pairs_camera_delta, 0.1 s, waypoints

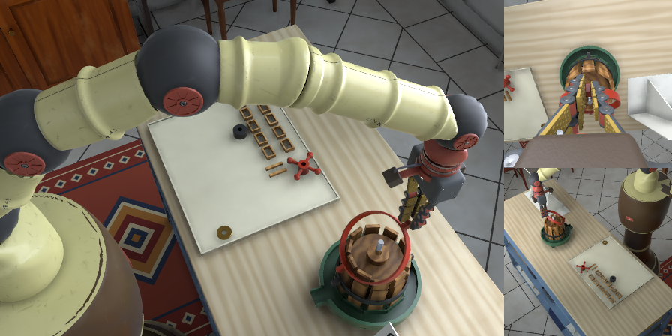R 308 94 1007, 2 59 81, 31 77 -56, 10. Base. Camera 1163, -5 -59 -81

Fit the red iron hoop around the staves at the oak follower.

position x=+20 y=+11 z=+26 rotation rx=+0.1 ry=+0.6 rz=-1.1 grip=-10 | base forward=+0 left=+0 turn_left=+0.0
